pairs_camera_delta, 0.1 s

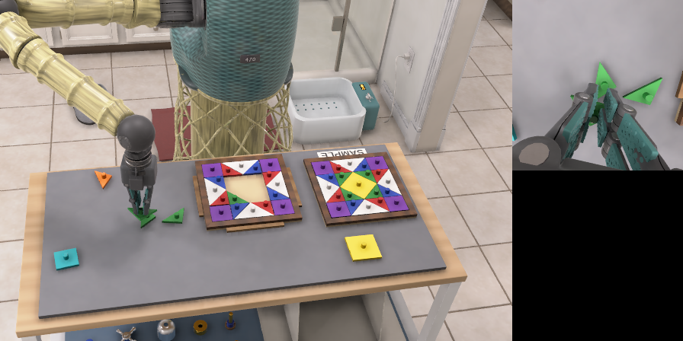R -290 83 1638, -6 73 68, 100 6 3, 12. Base. Camera 2124, 6 -73 -68

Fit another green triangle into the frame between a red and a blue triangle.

position x=+51 y=-11 z=+15 rotation rx=+0.6 ry=-6.1 rz=-6.5 grip=-11 | base forward=+0 left=+0 turn_left=+0.0
